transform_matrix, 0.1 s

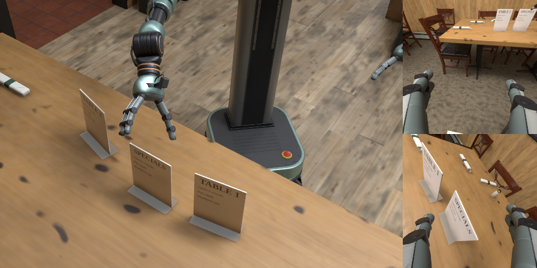R 689 -531 994, 80 -9 -59, 28 -82 50, 126, tips 0 -75 146, 12 74 147, -12 74 147. L 451 309 890, 71 -52 -47, -61 -79 -5, 126, tips 0 75 145, 12 -74 147, -12 -74 147. Camera 1600 -573 1858, -71 14 -69, 17 99 3
right matrix: 0.532 0.276 0.800 0.689 0.560 -0.824 -0.088 -0.531 0.635 0.495 -0.593 0.994; gripper: 0.126; thumb: 0.000 -0.075 0.146; index: 0.012 0.074 0.147; middle: -0.012 0.074 0.147
left matrix: 0.343 -0.613 0.712 0.451 -0.320 -0.789 -0.525 0.309 0.883 -0.048 -0.467 0.890; gripper: 0.126; thumb: 0.000 0.075 0.145; index: 0.012 -0.074 0.147; middle: -0.012 -0.074 0.147

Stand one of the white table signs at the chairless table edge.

right matrix: 0.535 0.320 0.782 0.691 0.532 -0.847 -0.017 -0.515 0.657 0.425 -0.623 0.987
left matrix: 0.344 -0.613 0.711 0.451 -0.321 -0.788 -0.525 0.308 0.883 -0.048 -0.468 0.890
